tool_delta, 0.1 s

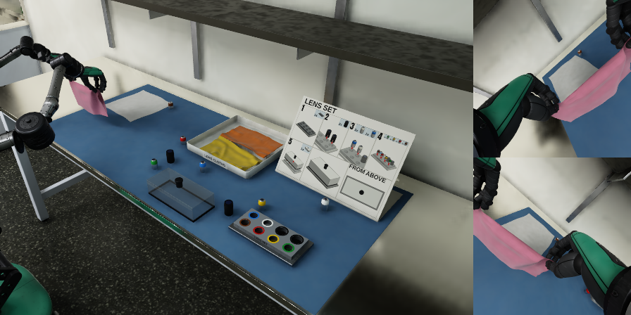R -590 702 1572, 8 98 20, 51 -21 83, 0, tips 16 42 123, 21 56 125, 4 57 125, -12 50 122, -28 53 109. L -734 706 1702, 17 98 10, -76 20 -62, 0, tips 15 -40 124, 21 -53 126, 4 -52 124, -13 -47 122, -28 -49 109. Base. Camera 906, 0 55 83, 100 0 0

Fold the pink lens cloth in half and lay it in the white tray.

R500501498500500500501t502514495i499491497m500495498r500501500l500500500 L499499498501500500500t501485494i499511496m500503499r500500500l500499500 B500500500
